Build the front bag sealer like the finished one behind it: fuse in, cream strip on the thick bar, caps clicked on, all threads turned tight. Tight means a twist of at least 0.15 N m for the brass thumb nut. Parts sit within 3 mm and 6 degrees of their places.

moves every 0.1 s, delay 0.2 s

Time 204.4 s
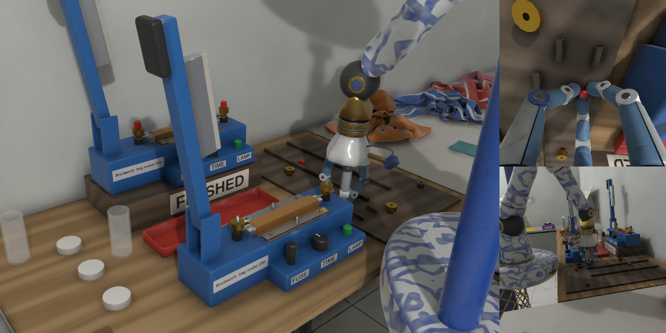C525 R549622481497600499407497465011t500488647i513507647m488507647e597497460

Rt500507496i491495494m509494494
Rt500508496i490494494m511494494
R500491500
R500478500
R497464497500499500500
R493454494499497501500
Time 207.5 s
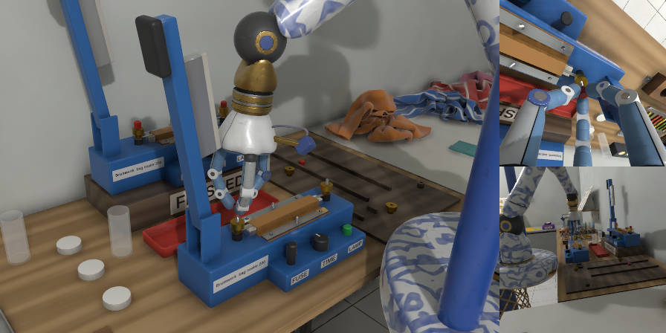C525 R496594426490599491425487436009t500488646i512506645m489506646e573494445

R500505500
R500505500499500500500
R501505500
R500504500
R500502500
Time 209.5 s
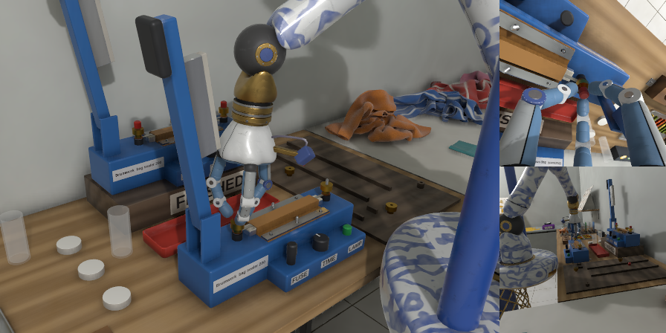C525 R496598426490599491425486436018t500483646i516508646m486508646e571496447

R500490498t500499500i500501501
R499494498
hold
hold
Ri499499499
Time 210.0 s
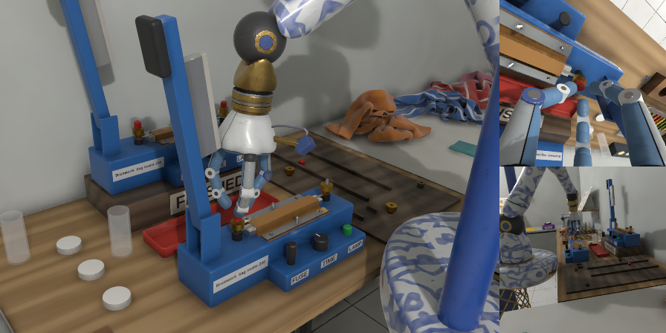C525 R496594426490599491425486436020t500482646i516509647m485509646e573494445

Rt500505500i495497499m503498500
Ri495497500
Rt500505500m504498500
Rt500505500i496498500m504498500
Rt500505500i495497500m504498500
Rt500505500m504497500
Rt500505500i495497500m504497500
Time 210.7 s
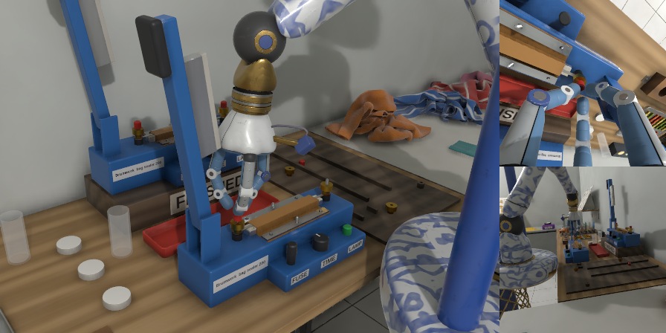C525 R496594426490599491425486436009t500488646i511506647m488507646e573494445

Rt500505500i496497500m504497500
R500503500m504497500
R500507500t500504498i495497497m504498498
R500508500t500506497i492495496m506496497
R499509499500499500500t500508496i490493494m509495495
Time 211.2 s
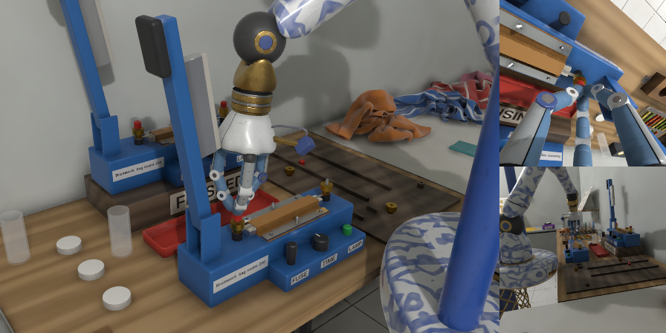C525 R496594426490599491425486436000t500493648i507504648m492504648e573495445

R499509499t500508496i489492493m510494494
R499510499500500500500t500509495i488492492m510493493
Rt500510496i487491492m511493493
R498510499t500510495i486490491m512492492
hold
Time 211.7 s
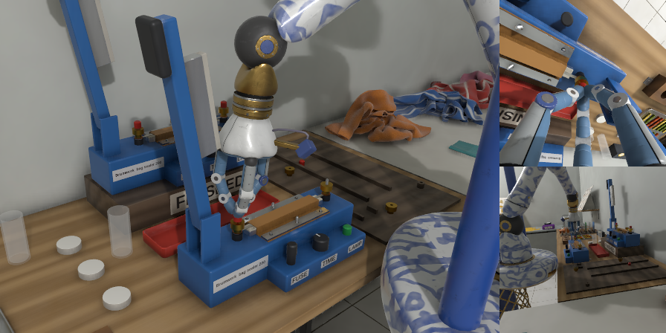C525 R496595426489599491425486435000t500494646i506505648m493505647e572495446

hold
R498501499
R499492500t500502498i494495495m505496496
R501484504500502501500t500489500i507503498m492504499e510495500
R505482513500505501500t500482500i515508499m485508500e514493500
R511493530499515500500t500483500i515508500m486508501
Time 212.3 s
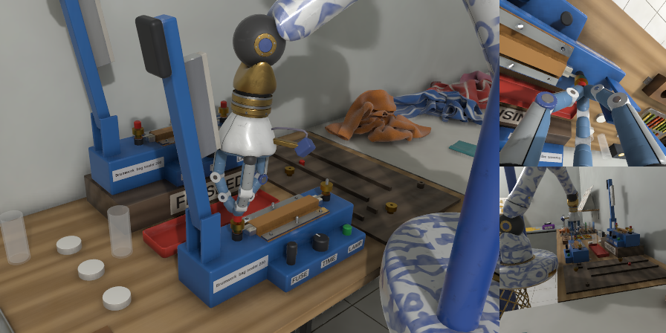C525 R496594426490599491425486435000t500494647i506504647m493504647e573495445

R516505543499526500500t500490500m490506501
R519510549499534501500
R519511548498538501500
R518510546498541500500
R516509543498541499500
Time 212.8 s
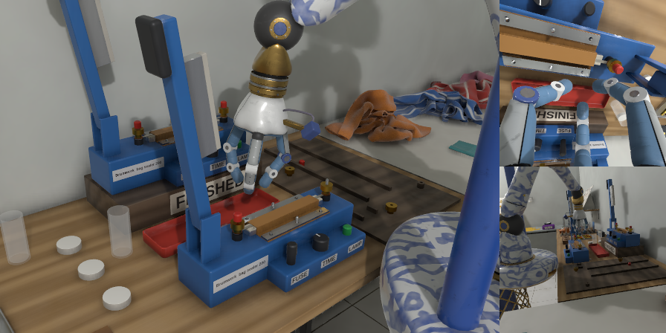C525 R502592444486599494407485467033t500475646i521512646m479512647e582491445

R515509540498540499500
R515509538498539499500
R515508538498540499500
R514508537498540499500
R514508538498540499500
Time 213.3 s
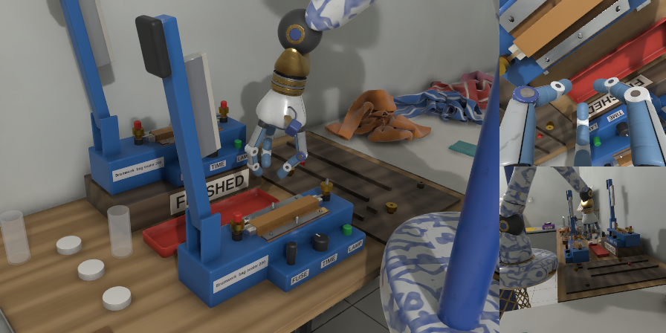C525 R510597468484599501411485543034t500475647i522512646m478513647e584490445

R514508537497540498500
R514508537497539498500
R514509539497540498500
R514509541497540498500
R515509543497539498500
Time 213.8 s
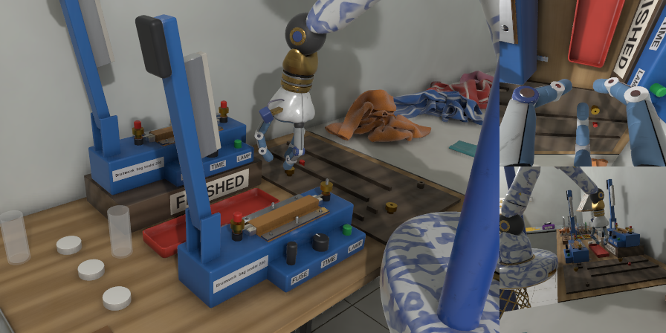C525 R518602489490599505466492594034t500475647i522512646m478513647e580494450

R517510546497539497500e493519524
R518510549496538497500e494523527
R518511548497533498500
R516511543498526498500
R511513529499516499500
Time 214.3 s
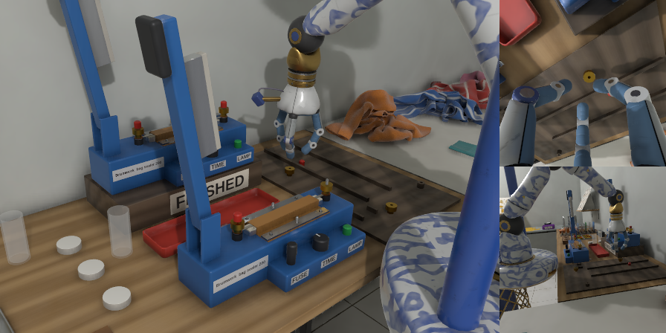C525 R527607515498600502541499591034t500475647i522512646m478513647e575504462

R505515514500506500500
R501510504
hold
hold
R500499499
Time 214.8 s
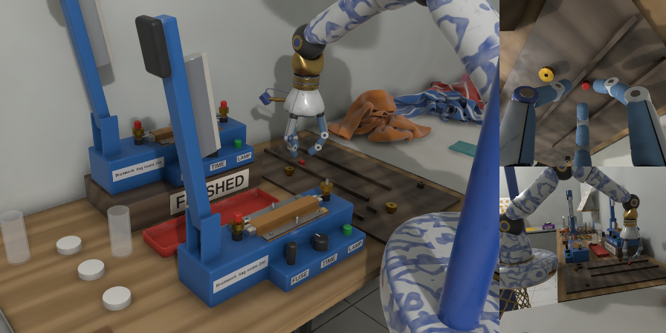C525 R531614528500600499563501577034t500475647i522512646m478513647e573513470

R500501499
R501508499
R502514499
R502515499
R501513499
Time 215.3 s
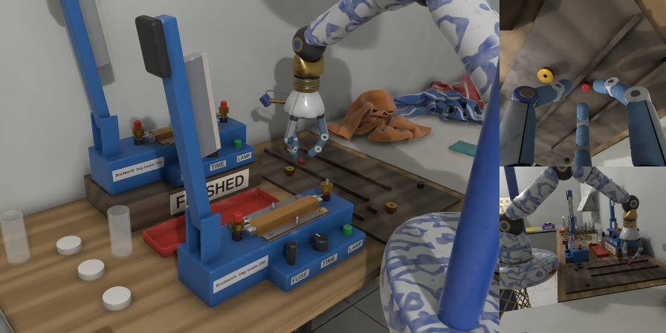C525 R532616528500600500563500578034t500475647i522512646m478513647e573513471

R500508499
R500502500
hold
hold
Ri496498501m504497501
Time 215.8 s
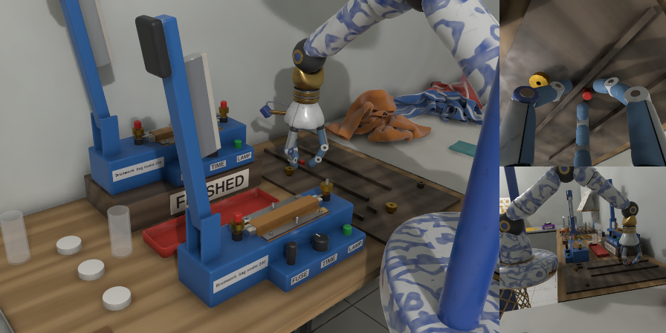C525 R532621528500600500563500578034t500475647i522512646m478513647e572515472

hold
Ri496498501m504498501
Ri496498501m505498501
Ri496498501m505498501
Ri495497500m505497500
Ri494496499m507496498
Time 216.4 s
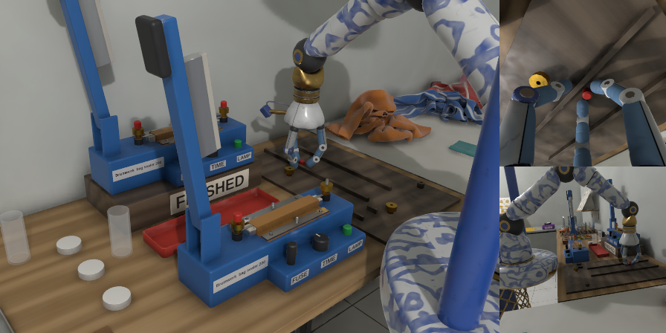C525 R532621528500600500563500578028t500475647i518510648m482510648e572515472

Ri493496498m507496498
Ri493496498m508496497
Ri492497497
Ri492499497
hold
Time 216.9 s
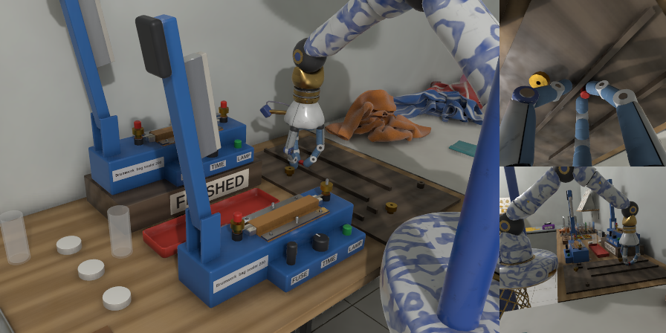C525 R532621528500600500563500578019t500475646i513506648m488506648e572515472

hold
R500496500
R500491499
R500481496
R501474489
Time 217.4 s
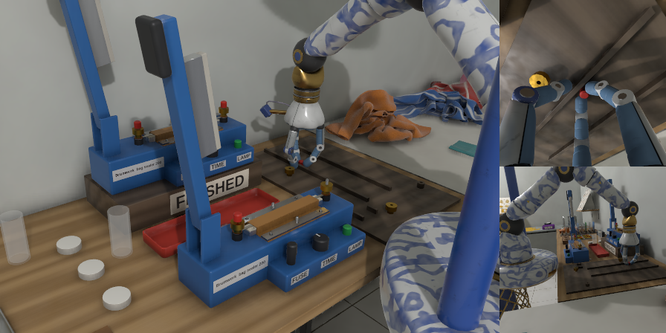C525 R532621528500600500563500578019t500475646i513506648m487505648e572515472

R501474470500497499500
R501477452500494499500
R501479443499492500500
R501480441499491500500
R502480440499490500500
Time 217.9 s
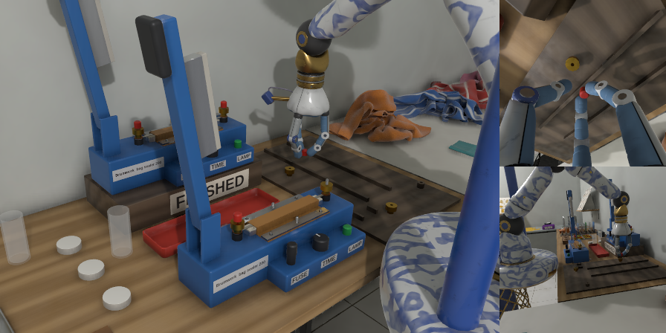C525 R533609515500600501559499580019t500475646i513506648m487505648e575503461

R502479439499489500500
R501479440499489499500
R501480442499490499500
R501481444499492500500
R501484449499494500500
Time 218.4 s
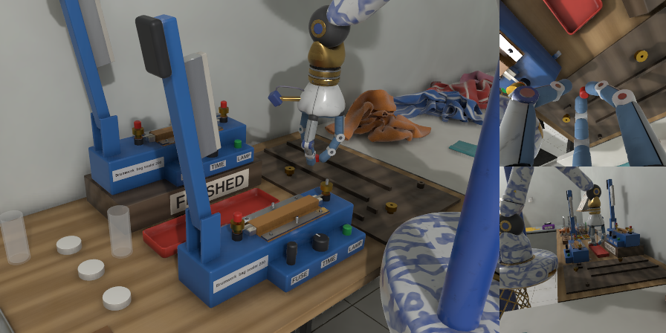C525 R534597482500600501543499590019t500475646i513506648m487505648e584488438

R501493463498496499500
R501503479498498499500
R500504491
R500501497
hold
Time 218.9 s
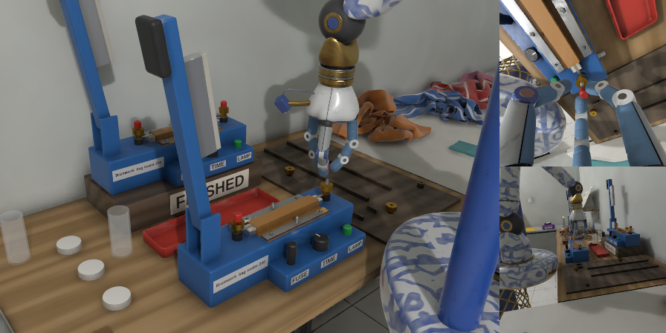C525 R535592459500600500533500594019t500475646i513506648m487505648e591483423

hold
R500501500
R501503501
R502504501
R502505501
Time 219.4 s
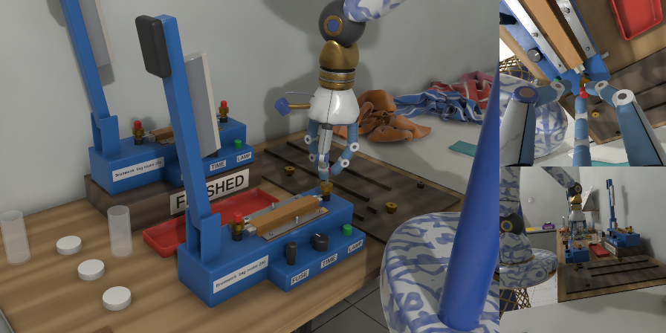C525 R535593458500600500533500594019t500475646i513506648m487505648e591483423

R502505501
R501505501
R501505500
R500506500
R500505500
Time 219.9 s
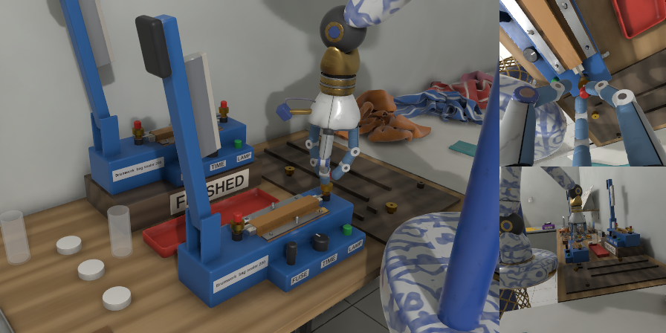C525 R536595459500600500533500594019t500475646i513506648m487505648e590483424

hold
hold
hold
Ri495499498m505499498
Ri499500500m501500500
Ri501500500m499500500
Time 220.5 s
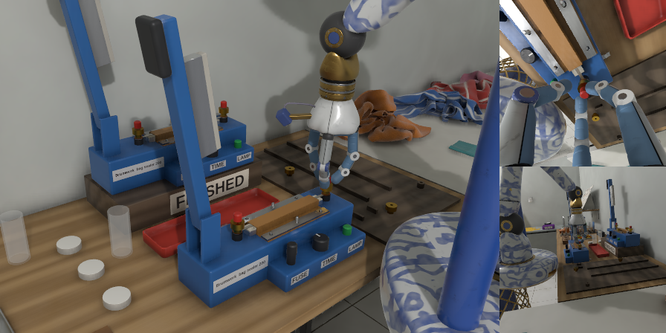C525 R536597459500600500533500594019t500475646i513506648m487504648e589483425

Rt500501500
R500498500t500502500
R500494501t500504500i499500500
R500491502t500504500
R501492502t500504500m501500500
R501495502t500503500i498500499
hold
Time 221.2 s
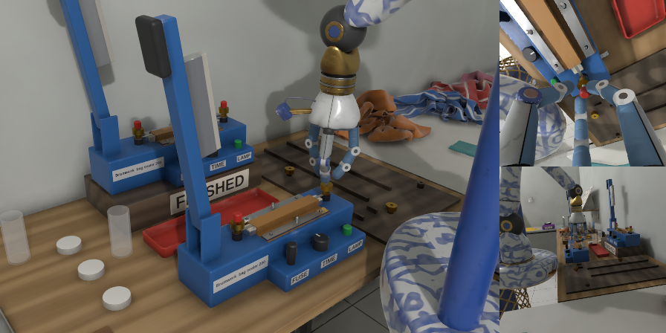C525 R536594460500600500533500594018t500479646i514506649m486505648e590483424

Rt500501500m502501499
hold
hold
hold
hold
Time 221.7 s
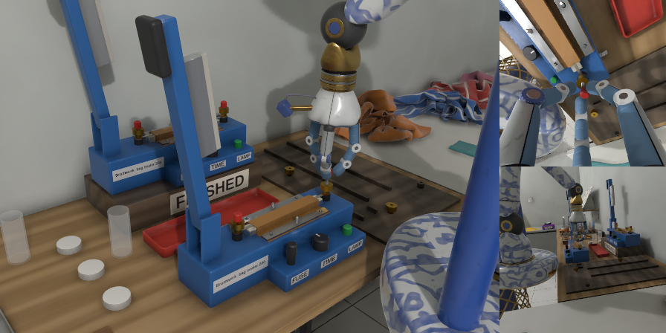C525 R536594460500600500533500594016t500481646i514506648m486505648e591483424

hold
Rt500501500i495500498m505500498
Rt500505500i496500498m504500498
Rm503500499
Rt500505500
Rt500505500i497500499
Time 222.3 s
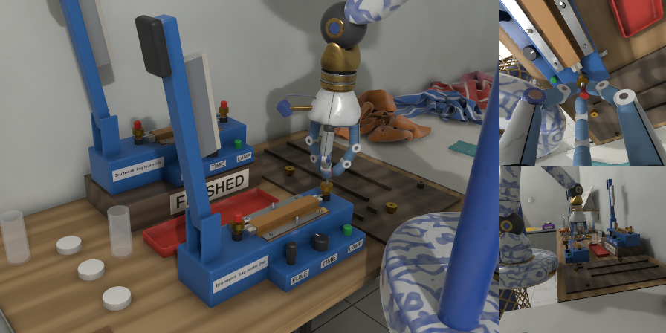C525 R536594460500600500533500594013t500484646i513506648m487506647e591483424

Rt500505500
Rt500505500m503500499
Rt500505500
Rt500504497i491495495m510496495
Rt500509494i483490490m518491490
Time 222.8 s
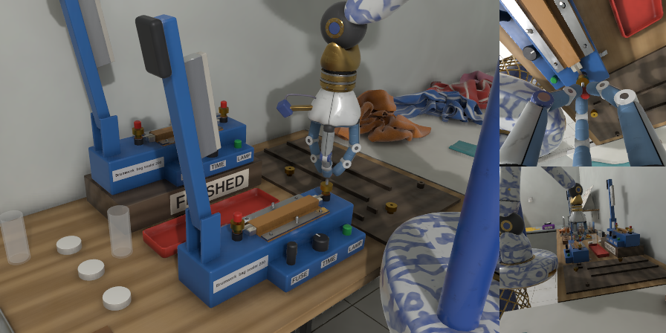C525 R536594460500600500533500594010t500491647i513507648m487506648e591483424

Rt500514490i477487484m524487484
R500503500t500513492i477489485
R500507500m522489486
R500508500m523490486
R501506500
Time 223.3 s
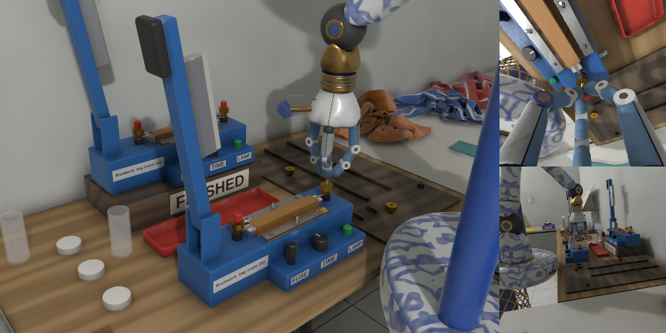C525 R536595460500600500533500594005t500494645i512505646m488504647e591483424

R501505500
R500504499i480491488m520494488
R500503499
hold
Rt500506497
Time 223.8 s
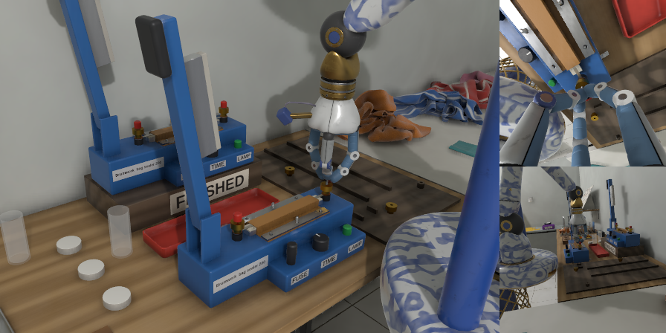C525 R536597460500600500533500594000t500499641i509505646m490500645e589483426

hold
R500500500
Ri482490488m520495488
Rt500505496m519495488
Rm519496488
Ri483491488
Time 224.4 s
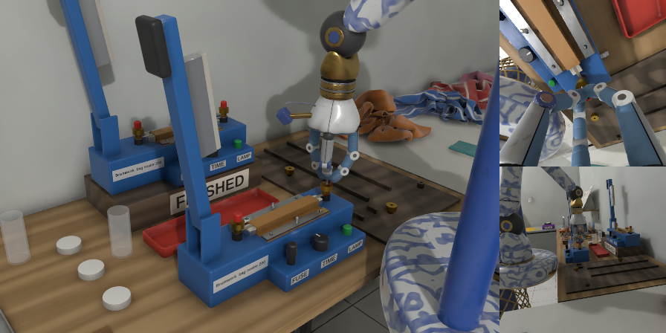C525 R536597460500600500533500594000t500499642i509505646m490499646e589483426

Rt500499500i491496494m511501495
R500499500t500493503i499501499m502506500
R499498499t500493503
R499498499
R498497498t500497503i503503502m498504502
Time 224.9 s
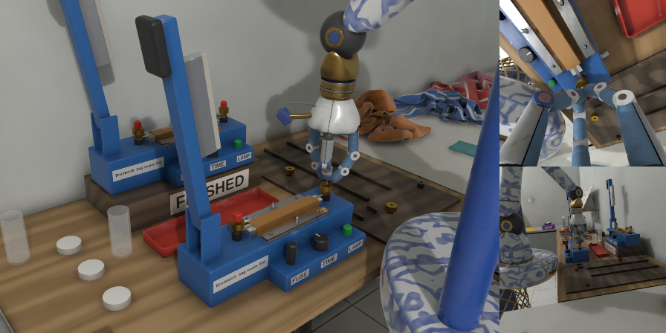C525 R536597460500600500533500594000t500497642i509505645m489501646e589483426

R497495498i503502501m498503501
R496493497i502501501m498502501
R495491495t500502500
R496492496t500503500m501500500
hold
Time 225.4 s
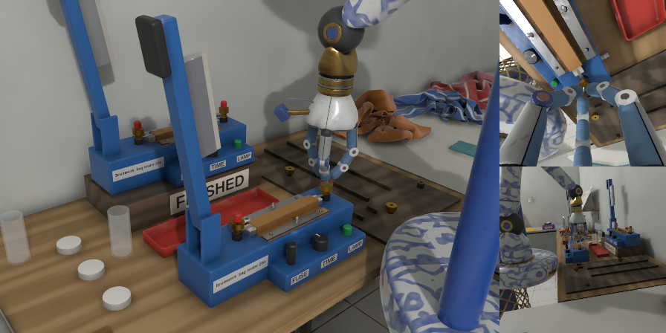C525 R535595459500600500533500594009t500491646i512508647m488507647e590483424

Rt500499500i499499499m501499499
Rt500504497i491495495m509494495
Rt500501501i498498500m503498500
Rt500502501i498498501m503498501
Ri499499501m502498501
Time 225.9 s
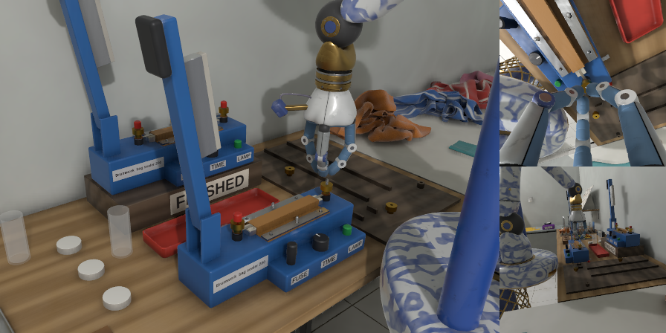C525 R534593458500600500533500594003t500494645i510506645m490506646e590483423

Rt500502500i496498500m505497500
Ri496497500m505497499
Ri495497500
Rt500504498i496498498m506496497
Rt500506497i495497496m507495496
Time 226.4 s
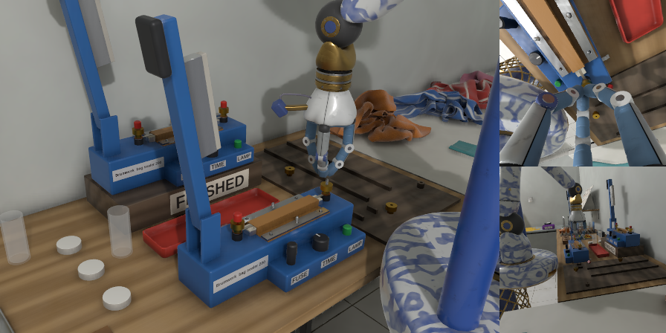C525 R534593458500600500533500594000t500494648i508505647m493505648e590483424

Rm507496496
Ri495497497m507496496
hold
hold
hold
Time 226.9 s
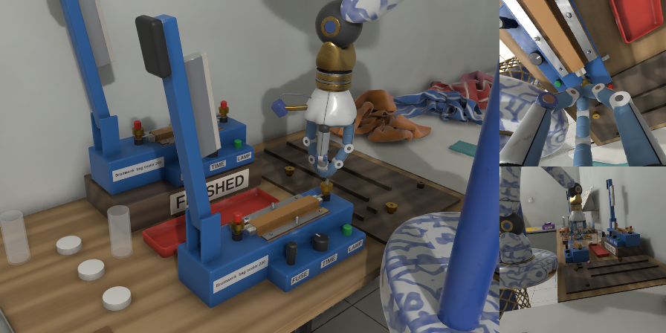C525 R534593458500600500533500594000t500494647i507505647m493504648e590483424

Rt500505497
hold
Rm506496496
Rt500504497
hold
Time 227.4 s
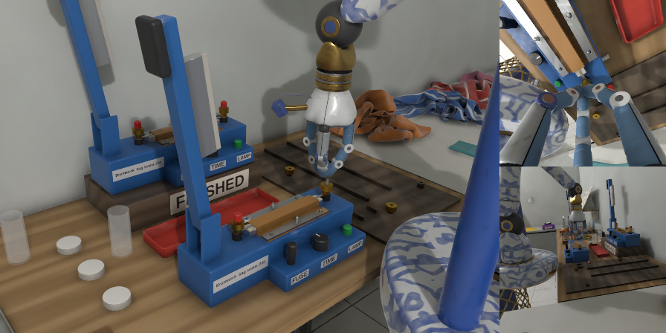C525 R534593458500600500533500594000t500494647i507505647m494504648e590483424

R501499501500498500500t500503498i496497498m505497497
R505496506501492502500t500494500i504502499m496502499
R509496512501484503500t500480500i515509500m484510500
R512501516502475504500t500477500i521512500m478513500
R512507518503468506500t500479500
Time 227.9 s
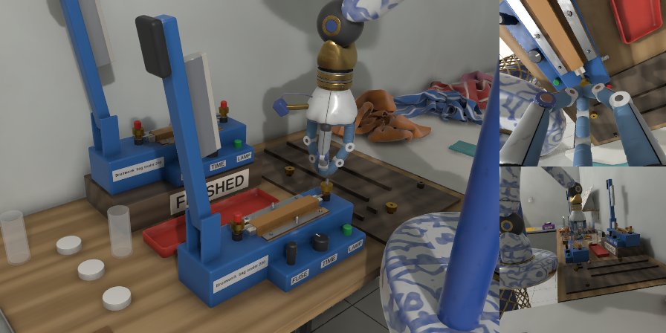C525 R535592459499600500528500596001t500492646i508504647m493504647e591483423

R512508516503466506500t500489500
R511507514505466505500
R510506513506466505500t500499500
R510506513506465505500t500501500m500499500
R510507514507465505500
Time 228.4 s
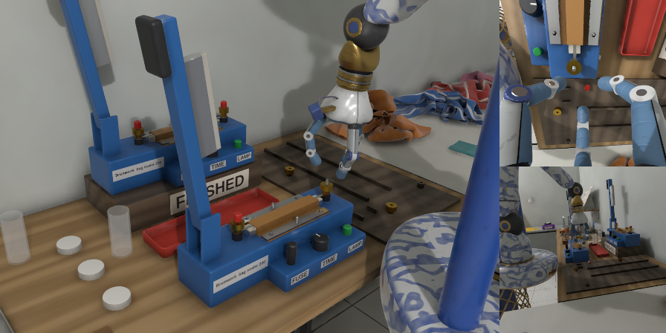C525 R541595468489599502471495596050t500466647i528516647m471517647e594482423

R510509514508466505500
R510510512509466505500
R509513512510466505500
R508519510511466504500
R507523508510470503500
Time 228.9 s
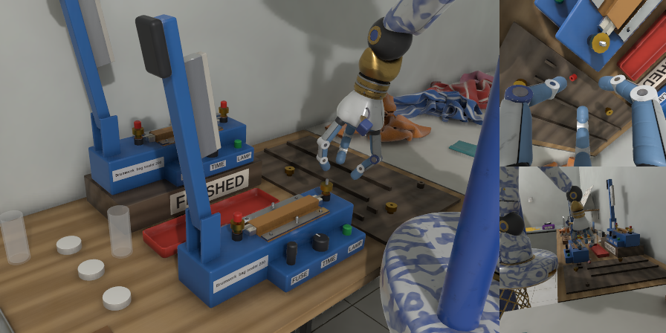C525 R545600475477597504420479556050t500467647i529516647m471516647e596483426

R505523504506483502500
R502520502
R500510500
hold
hold
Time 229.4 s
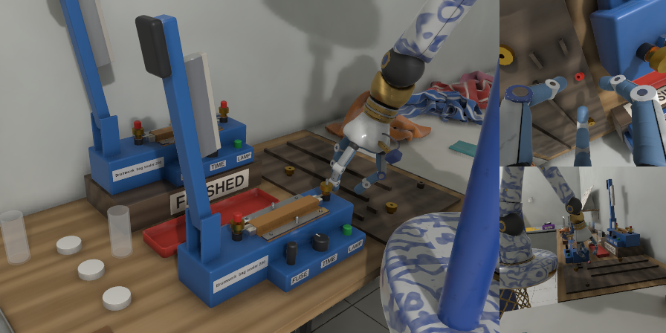C525 R548611479469595505406469516050t500467647i529516647m471516647e595486438

R500500500
Rt500503501
Rt500504501
Rt500510497
Rt500511496
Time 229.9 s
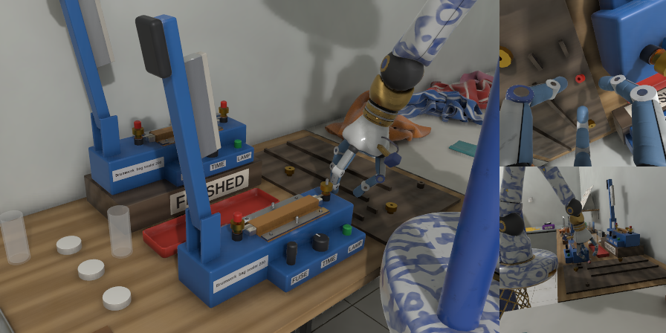C525 R548612479469595505406469516049t500469647i529516647m471516647e595486438

Rt500510496
Rt500510495
Rt500510495
Rt500510495
Rt500509494
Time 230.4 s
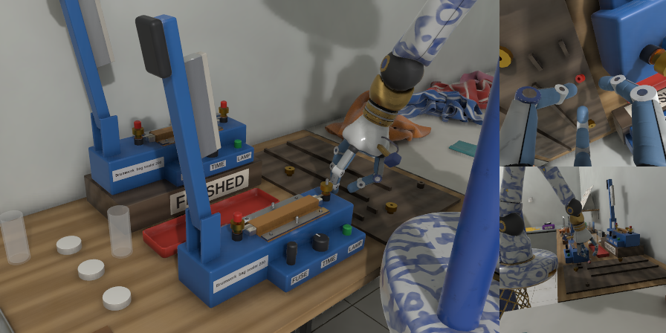C525 R548612479469595505406469516038t500484641i529516647m471516647e595486438

Rt500509494
Rt500508495
Rt500506497
Rt500506497
Rt500503501i497499501m503499501
